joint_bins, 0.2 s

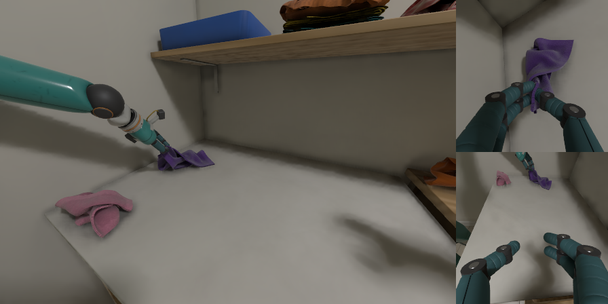R joints 33 67 -18 101 116 -67 24, 452 -225 980, 15 80 -59, 99 -10 12, 36, tips 0 -27 145, 12 25 146, -12 26 146. L joints 39 82 -51 101 40 -42 116, 545 464 867, 67 13 -73, -29 -86 -42, 0, tips 0 9 146, 12 -4 147, -12 -4 148. Torso joints 483. Base. Head 26 24. Camera 191 40 1073, 82 40 -41, 43 -90 0

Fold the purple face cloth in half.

128 128 128 128 128 128 128 72 128 128 128 128 128 128 128 128 128 139 134 123 136 145 118 104 0 128 128 128 128 128 128 128 128 128 128 128 128 128 128 128
